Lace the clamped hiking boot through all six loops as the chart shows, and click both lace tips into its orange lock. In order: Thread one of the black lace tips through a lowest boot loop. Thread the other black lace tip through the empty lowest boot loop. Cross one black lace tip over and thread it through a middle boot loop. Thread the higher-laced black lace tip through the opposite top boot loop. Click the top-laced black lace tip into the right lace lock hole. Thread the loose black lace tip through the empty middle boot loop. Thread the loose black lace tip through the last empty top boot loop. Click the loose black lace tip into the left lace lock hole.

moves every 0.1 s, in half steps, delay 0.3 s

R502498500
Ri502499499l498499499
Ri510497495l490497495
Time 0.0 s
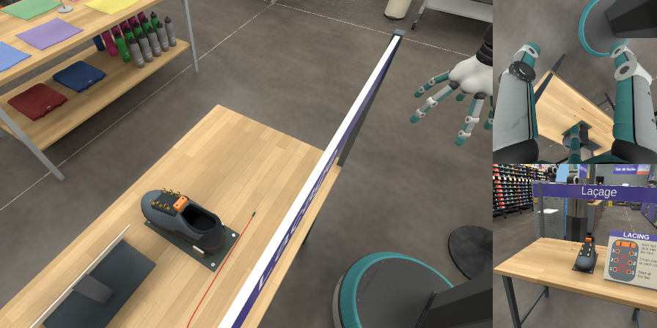C553 R628615378500600500431500427158t500410647i585472647m553573647r447573647l415472647e673483319

R502500500i519494489l481494489
Ri518494489l482494489
Ri516495489l484495489
Ri512496490l488496490
hold
Ri505499496l495499496
hold
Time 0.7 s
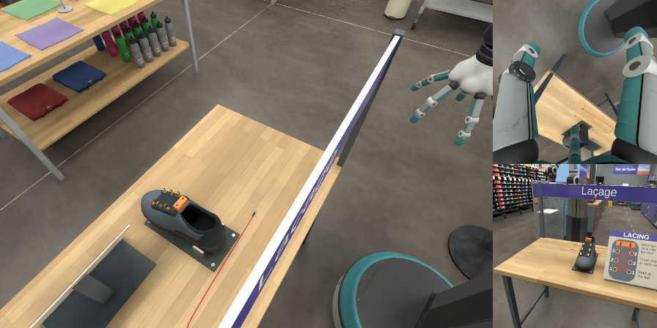C553 R628615378500600500431500427158t500410647i604466636m553573647r447573647l396466636e673483319

Rt500504500i501500500m498497500r502497500l499500500
R502498500t500507500m496494500r504494500
Rt500510500m494492500r506492500
Rt500511500m494491500r506491500
R502498500t500509500m494491500r506491500
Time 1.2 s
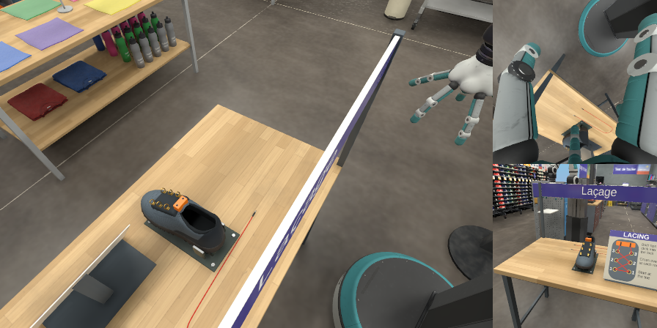C553 R628615378500600500431500427158t500412647i613463629m552571647r448571647l387463629e673483319

Rt500507500m494491500r506491500
Rt500505500m493491500r507491500
Rt500505500m493491500r507491500
Rt500506500m493491500r507491500
Rt500507500m493491500r507491500
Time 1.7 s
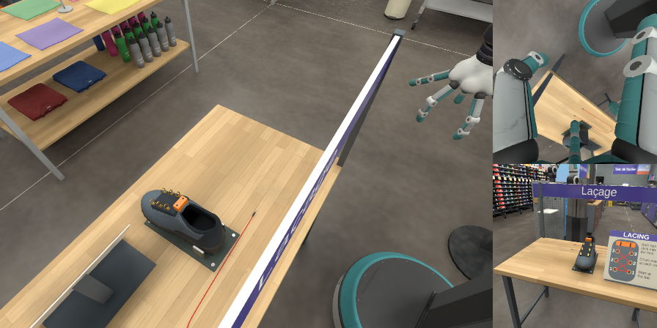C553 R628615378500600500431500427128t500427647i613464629m542558647r458558647l387464629e673483319

Rt500508500m493491500r507491500
Rt500508500m493491500r507491500
Rt500509500m493491500r507491500
Rt500509500m493490497r507490497
Rt500509500m493490493r507490493
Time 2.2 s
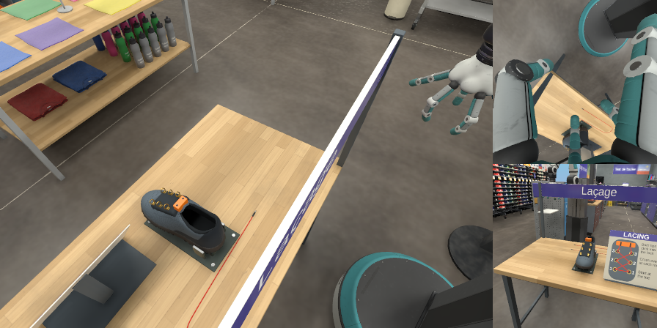C553 R628615378500600500431500427100t500437647i613464629m532545647r468545647l387464629e673483319

Rt500509499m493490489r507490489
Rt500510499m494491488r506491488
Rt500511496m494492492r506492492
Rt500511492m494492496r506492496
Rt500511489m494491499r506491499
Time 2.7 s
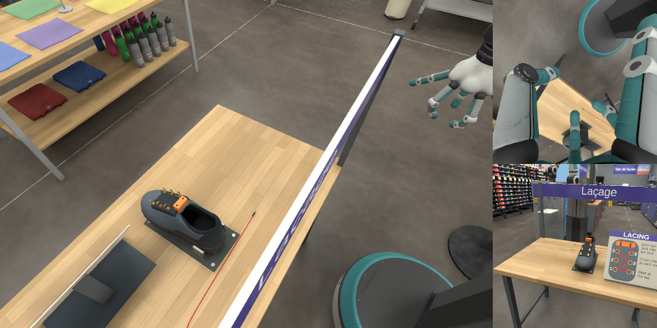C553 R628615378500600500431500427065t500450647i613464629m521529639r479529639l387464629e673483319

Rt500510490m494491500r506491500
Rt500510494m493491500r507491500
Rt500509497m497495500r503495500
Rt500508499m497496499r503496499
Rt500506499
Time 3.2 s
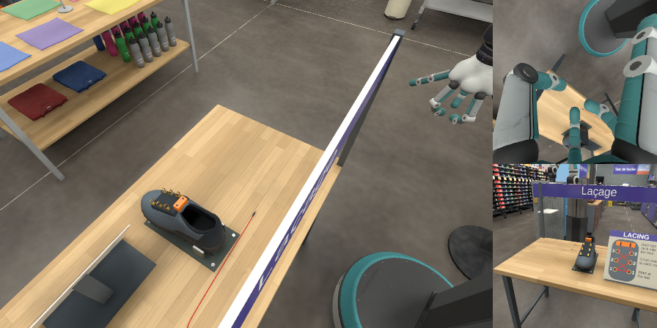C553 R628615378500600500431500427034t500467635i613464629m513517633r487517633l387464629e673483319

Rt500506500
Rt500506500
Rt500505500
Rt500505500
Rt500501499i499500500m499498499r501498499l501500500
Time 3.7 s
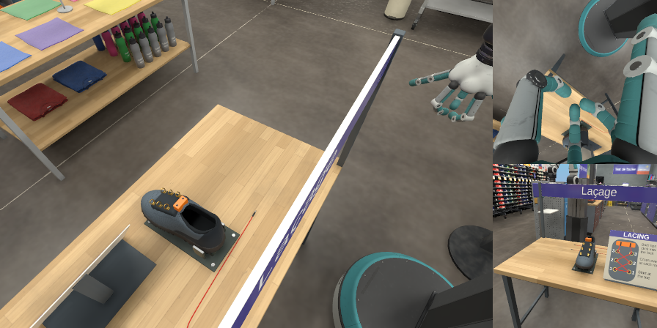C553 R628615378500600500431500427019t500479633i613464629m509512633r491512633l387464629e673483319

Rt500503498i497501502m497497498r503497498l503501502
Rt500501500i500500499m499500500r501500500l500500499
Rm500501501r500501501
Ri502499499l498499499
hold
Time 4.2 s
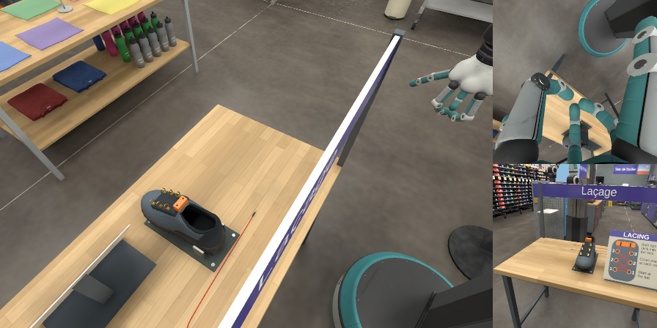C553 R628615378500600500431500427012t500484632i611464631m508511632r492511632l389464631e673483319

hold
hold
R504498501
hold
R504498501
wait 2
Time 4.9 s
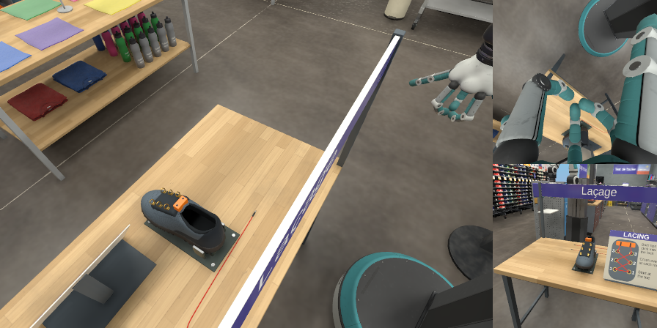C553 R628615378500600500431500427014t500484633i613463630m508512633r492512633l387463630e673483319

R502500500
R502508500e500508500
R502522500e500522500
R502534500e500536500
R502546500e497542504
R502552500e495544507
R502546500e497542504
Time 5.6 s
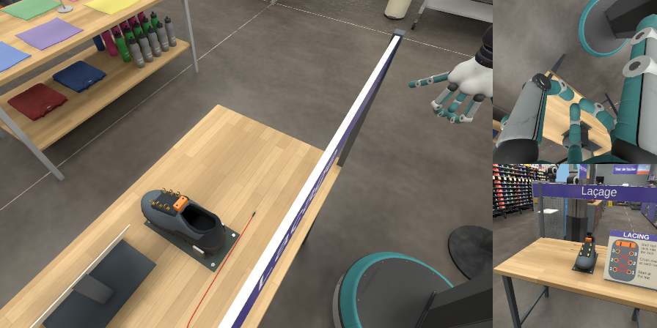C553 R628617378500600500431500427014t500484633i612463630m508512633r492512633l388463630e673485319

R502540500e500540500
R502538500e500540498
R502538500e502542498
R502540500e502542498
R502540500e500542498
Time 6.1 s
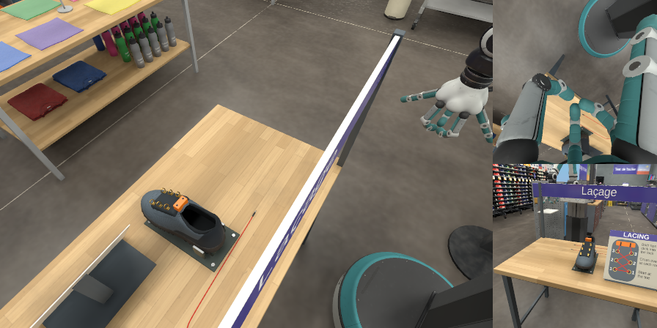C553 R628630378500600500431500427014t500484633i612463630m508512633r492512633l388463630e672496320

R502540500e500542500
R502540500e500542500
R502534500e503542496
R502522500e507536491
R502508500
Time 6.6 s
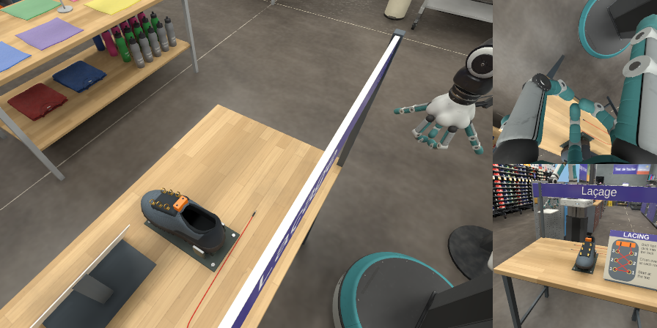C553 R628641378500600500431500427014t500484633i612463630m508512633r492512633l388463630e672507320

hold
hold
hold
hold
hold
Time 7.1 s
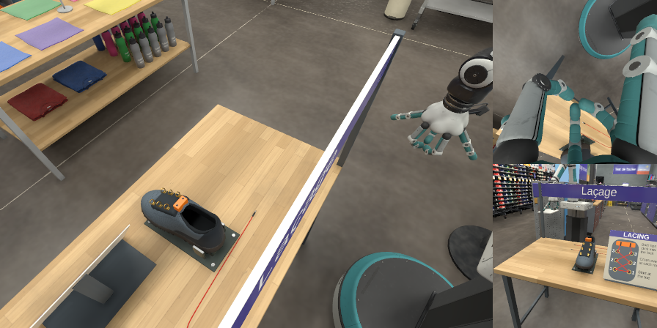C553 R628646378500600500431500427014t500484633i612463630m508512633r492512633l388463630e673514318

B503495500
B507487501
B511479502
B515471502
B519464502
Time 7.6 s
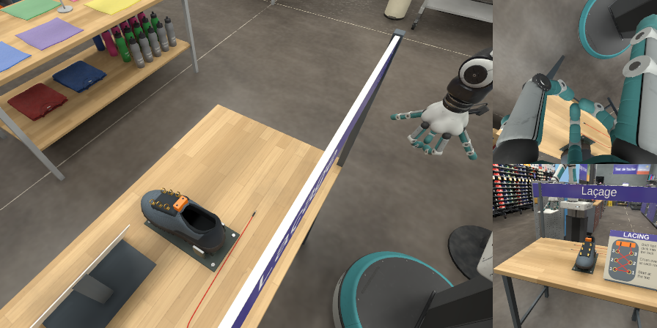C553 R628646379500600501431501427014t500484633i612463630m508512633r492512633l388463630e673514319

B523457503
B526451504
B528446504
B530443504
B532440504
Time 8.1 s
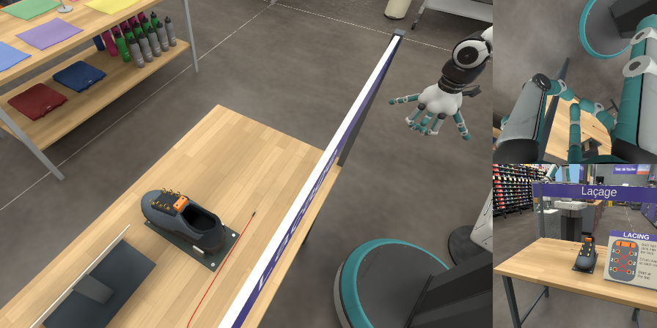C553 R633646396500600500432500427014t500484633i612463630m508512633r492512633l388463630e678514337

B533439505
B533438505
B532439504
B531441504
B529444504
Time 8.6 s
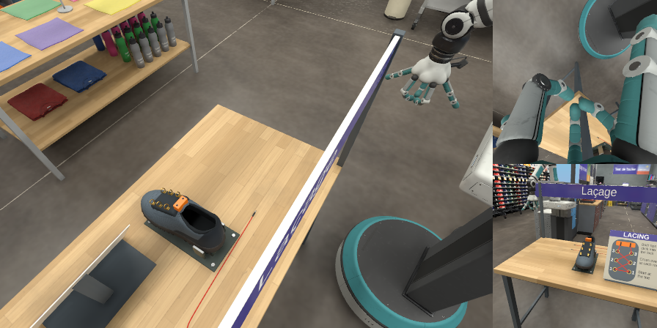C553 R641646433500600500433500426014t500484633i612463630m508512633r492512633l388463630e687514371

B527448504
B525454504
B522460503
B518467502
B513474502
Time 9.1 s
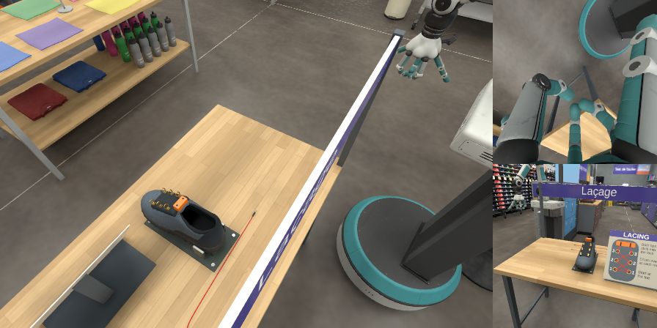C553 R648646465500600500434500425014t500484633i612463630m508512633r492512633l388463630e695514405

B509482501
B505490501
hold
B502498502
B505496504
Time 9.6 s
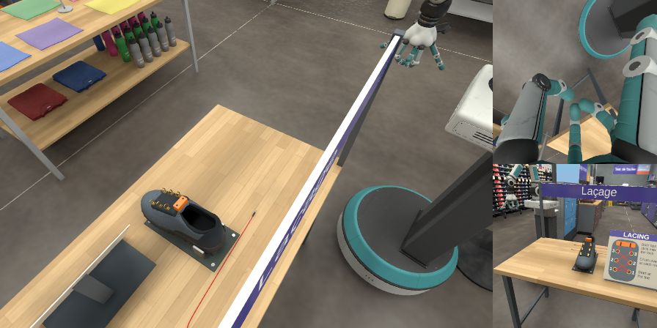C553 R652646481500600500435500424014t500484633i612463630m508512633r492512633l388463630e699514423

B509493507
B511490510
B514488512
B516486515
B519484517
